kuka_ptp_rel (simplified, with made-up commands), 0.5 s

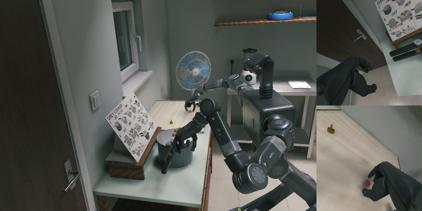R joints 93 96 -113 57 128 -38 -39, 316 -776 32, 0 0 -100, 95 -31 0, 22, tips 15 21 124, 15 72 125, 7 44 75, -10 40 67, -21 39 60. L joints 78 49 -34 116 64 -113 47, 459 259 305, 0 1 -100, -100 -2 0, 44, tips 15 -17 124, 24 -76 125, 6 -77 126, -10 -41 66, -21 -39 60. Torso joints 258. Base. Camera 545 1216 911, 2 -93 -38, -100 1 -7

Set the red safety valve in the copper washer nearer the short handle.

R: PTP_REL {A1 -0.30, A2 -0.65, A3 -1.61, A4 -0.73, A5 2.66, A6 1.00, A7 -1.70}
R: GRIP(22.3)
R: SET_thumb({thumb_x 0.2, thumb_y 1.3, thumb_z 0.3})
R: SET_index({index_x -0.2, index_y 1.2, index_z 0.6})
L: GRIP(43.9)
